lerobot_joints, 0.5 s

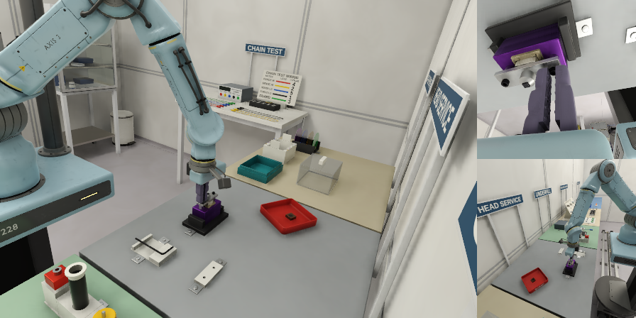R joints -29 43 13 113 -28 30 -127, 430 295 94, 1 1 -100, -8 -100 -1, 6. Torso joints 576. Camera 824 -240 498, -44 81 -39, 85 51 10
{"j1.pos": -29.2, "j2.pos": 42.7, "j3.pos": 12.7, "j4.pos": 113.0, "j5.pos": -27.7, "j6.pos": 29.9, "j7.pos": -126.6, "grip.pos": 8, "t1.pos": 576.3}

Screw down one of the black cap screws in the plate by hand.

{"j1.pos": -39.2, "j2.pos": 42.0, "j3.pos": -0.4, "j4.pos": 113.1, "j5.pos": -6.4, "j6.pos": 28.6, "j7.pos": -84.3, "grip.pos": 0, "t1.pos": 576.2}
